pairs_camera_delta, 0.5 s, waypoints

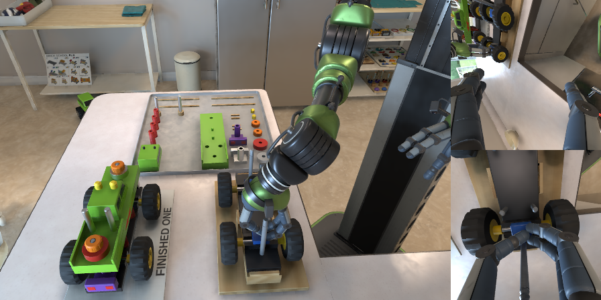R 82 174 677, 5 78 62, 100 -7 1, 0, tips 0 -3 140, 12 9 142, -12 9 142. L 432 27 708, -66 70 27, 68 40 62, 126, tips 0 75 145, 12 -74 147, -12 -74 147. Base. Camera 1567, 0 -78 -63

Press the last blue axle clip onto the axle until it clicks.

R: position x=-1 y=-1 z=+2 rotation rx=+0.5 ry=+0.2 rz=+0.1 grip=+18 thumb thumb_x=+0 thumb_y=-14 thumb_z=+6 index index_x=+0 index_y=+10 index_z=+7 middle middle_x=+0 middle_y=+10 middle_z=+7 | L: position x=-2 y=+1 z=-1 rotation rx=+0.1 ry=+0.1 rz=-0.1 | base forward=+0 left=+0 turn_left=+0.0
